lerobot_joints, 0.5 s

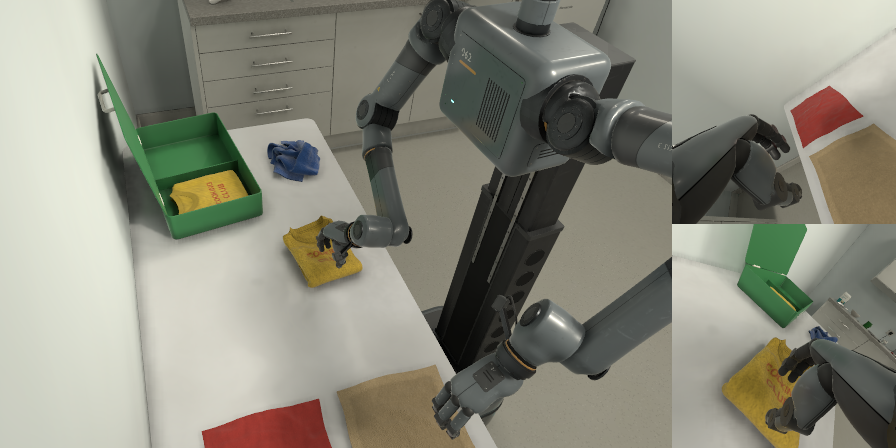R joints 22 21 -77 90 8 -113 152, 381 -105 94, 1 -8 -100, 21 -97 9, 50, tips 17 14 124, 27 80 125, 6 80 124, -16 81 121. L joints 26 118 -85 121 -37 -11 141, 377 441 272, -1 0 -100, -100 -9 1, 46, tips 17 -15 124, 26 -78 125, 6 -78 125, -15 -78 121. Torso joints 838. Base. Camera 768 720 1106, -31 -64 -70, -92 38 5
{"right_j1.pos": 21.8, "right_j2.pos": 20.8, "right_j3.pos": -76.9, "right_j4.pos": 90.0, "right_j5.pos": 7.7, "right_j6.pos": -112.7, "right_j7.pos": 152.5, "right_grip.pos": 52, "right_thumb_x.pos": 16.8, "right_thumb_y.pos": 13.7, "right_thumb_z.pos": 123.5, "right_index_x.pos": 26.5, "right_index_y.pos": 79.7, "right_index_z.pos": 124.6, "right_middle_x.pos": 5.6, "right_middle_y.pos": 80.5, "right_middle_z.pos": 124.4, "right_ring_x.pos": -15.6, "right_ring_y.pos": 81.1, "right_ring_z.pos": 121.1, "left_j1.pos": 25.5, "left_j2.pos": 118.1, "left_j3.pos": -84.9, "left_j4.pos": 120.6, "left_j5.pos": -37.3, "left_j6.pos": -11.2, "left_j7.pos": 140.8, "left_grip.pos": 48, "left_thumb_x.pos": 16.8, "left_thumb_y.pos": -15.4, "left_thumb_z.pos": 123.7, "left_index_x.pos": 26.4, "left_index_y.pos": -77.7, "left_index_z.pos": 124.6, "left_middle_x.pos": 5.6, "left_middle_y.pos": -78.2, "left_middle_z.pos": 124.8, "left_ring_x.pos": -15.4, "left_ring_y.pos": -78.0, "left_ring_z.pos": 121.4, "t1.pos": 837.9, "forward.pos": 0.0, "left.pos": 0.0, "turn_left.pos": 0.0}

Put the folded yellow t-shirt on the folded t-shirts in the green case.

{"right_j1.pos": 21.6, "right_j2.pos": 11.0, "right_j3.pos": -76.6, "right_j4.pos": 71.4, "right_j5.pos": 8.8, "right_j6.pos": -108.7, "right_j7.pos": 158.8, "right_grip.pos": 50, "right_thumb_x.pos": 16.8, "right_thumb_y.pos": 15.0, "right_thumb_z.pos": 123.5, "right_index_x.pos": 26.5, "right_index_y.pos": 78.5, "right_index_z.pos": 124.6, "right_middle_x.pos": 5.6, "right_middle_y.pos": 78.9, "right_middle_z.pos": 124.3, "right_ring_x.pos": -15.7, "right_ring_y.pos": 78.7, "right_ring_z.pos": 121.1, "left_j1.pos": 25.5, "left_j2.pos": 118.1, "left_j3.pos": -84.9, "left_j4.pos": 120.6, "left_j5.pos": -37.2, "left_j6.pos": -11.3, "left_j7.pos": 140.7, "left_grip.pos": 48, "left_thumb_x.pos": 16.9, "left_thumb_y.pos": -15.8, "left_thumb_z.pos": 123.6, "left_index_x.pos": 26.2, "left_index_y.pos": -77.1, "left_index_z.pos": 124.6, "left_middle_x.pos": 5.6, "left_middle_y.pos": -77.8, "left_middle_z.pos": 124.7, "left_ring_x.pos": -15.2, "left_ring_y.pos": -77.5, "left_ring_z.pos": 121.5, "t1.pos": 838.1, "forward.pos": 0.0, "left.pos": 0.0, "turn_left.pos": 0.0}
